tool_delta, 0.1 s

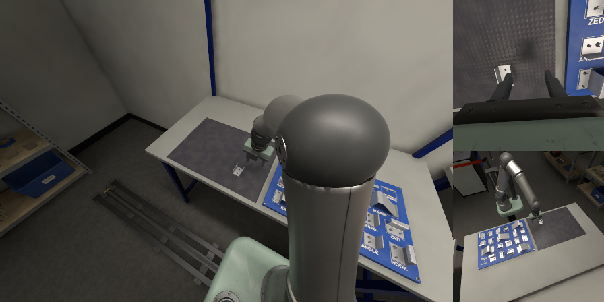R 131 568 401, 1 100 2, 85 0 -53, 58. Base. Camera 661, 0 77 64, 100 0 0

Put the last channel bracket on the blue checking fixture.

R481454504501498500500 B500500500
